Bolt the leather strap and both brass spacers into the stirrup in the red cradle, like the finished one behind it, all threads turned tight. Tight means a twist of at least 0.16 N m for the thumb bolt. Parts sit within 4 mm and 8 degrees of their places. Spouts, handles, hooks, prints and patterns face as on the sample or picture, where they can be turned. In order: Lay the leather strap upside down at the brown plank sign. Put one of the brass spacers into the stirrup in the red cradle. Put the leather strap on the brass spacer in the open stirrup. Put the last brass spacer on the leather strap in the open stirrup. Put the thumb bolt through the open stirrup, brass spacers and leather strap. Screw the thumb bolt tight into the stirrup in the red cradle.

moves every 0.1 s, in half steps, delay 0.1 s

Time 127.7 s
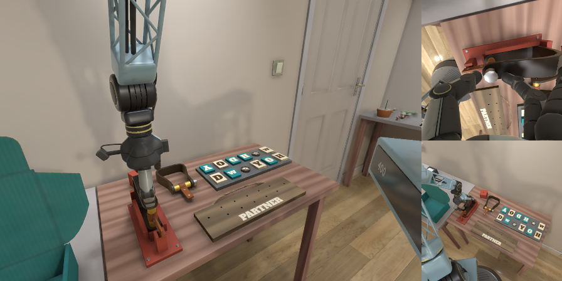C522 R454589365500600500453500588039t500468676i530625656m500530678r470625657e503428312

R499498502498388499500e521484554
R497500500498388499500
R497500500500388500500
R499500502499400502500
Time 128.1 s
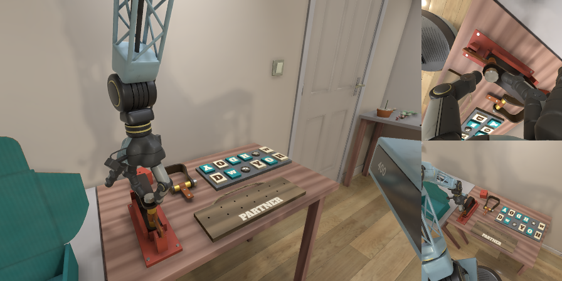C522 R453588365501600500404501529039t500468676i530625656m500530678r470625657e507425323

R500500500500440500500
R500500500
hold
hold
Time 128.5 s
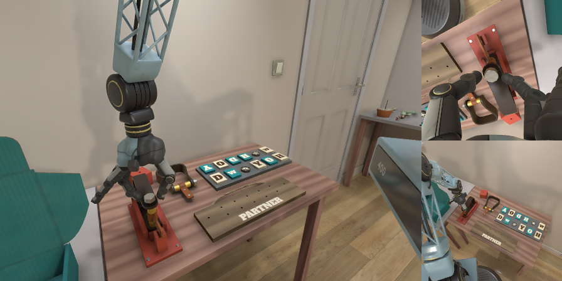C522 R453588365500600500400500493039t500468676i530625656m500530678r470625657e509425327

hold
hold
Rt500509500i500501499m500492501r500502499
hold
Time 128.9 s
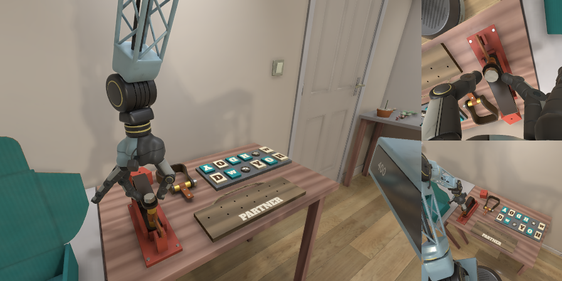C522 R453588365500600500400500493039t500468676i530625656m500530678r470625657e509425327

Rm500491500
Rt500505500m500489499
Rt500507500m500489499
Rt500509499m500489498
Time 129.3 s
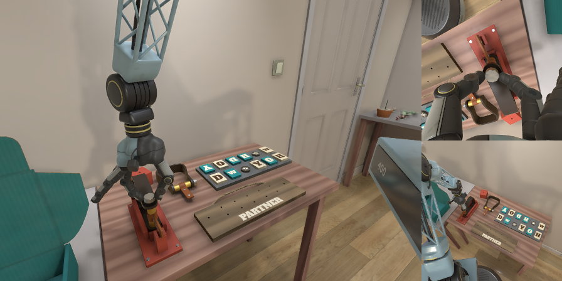C522 R453588365500600500400500494025t500474676i530626656m500523680r470626655e509425327

Rt500512498m500487497
Rt500514497
Rt500515496
Rt500515494
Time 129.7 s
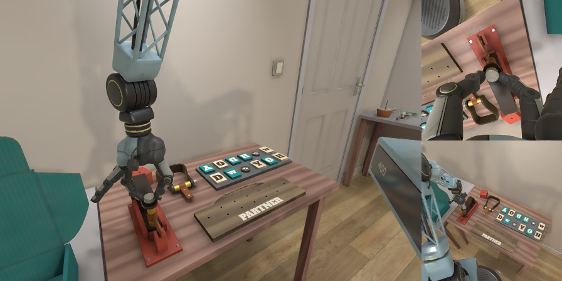C522 R453588365500600500400500494023t500477677i530626656m500523681r470626655e509425327

hold
hold
R500502500500522500500
R502502501500548500500e487506474
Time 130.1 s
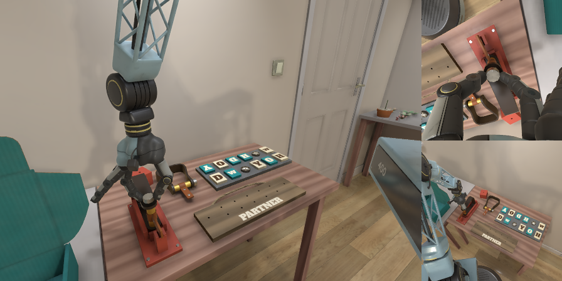C522 R453588365500600500400500494023t500478676i530626656m500525681r470626655e509425326

R502504501500580500500
R500502500500600500500
R500502500498612499500
R500502500498614499500e475520443
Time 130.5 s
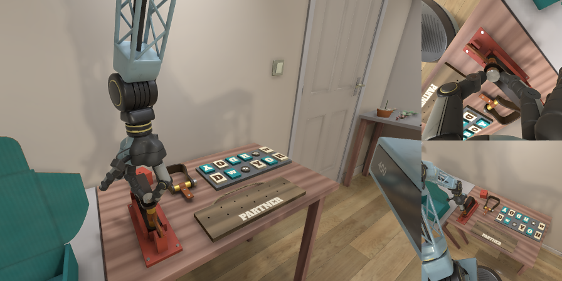C522 R454588365500600500413500549023t500478676i530626656m500524681r470626655e505426318

R502502501500612500500
R500502500501610498500
R500502500501608498500
R499502502500608500500
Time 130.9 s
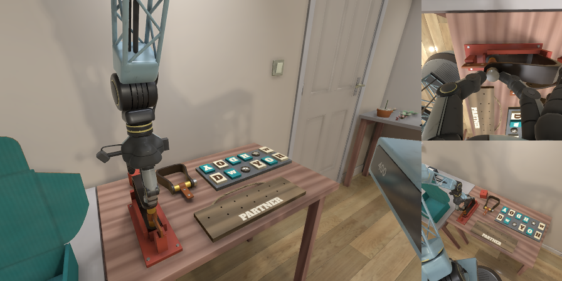C522 R454588364500600500472500596023t500477676i530626656m500524681r470626655e501430306

R500502500500608500500e477530447
R499502502500606500500
R497502500500604500500
R497502500500604500500
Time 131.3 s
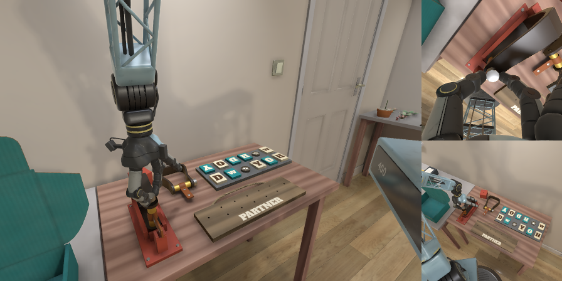C522 R454588364500600500544500590023t500477676i530626656m500524681r470626655e497436296

R499502502499602502500e479536453
R499502502499600502500
R500502500500600500500
R498502499500598500500
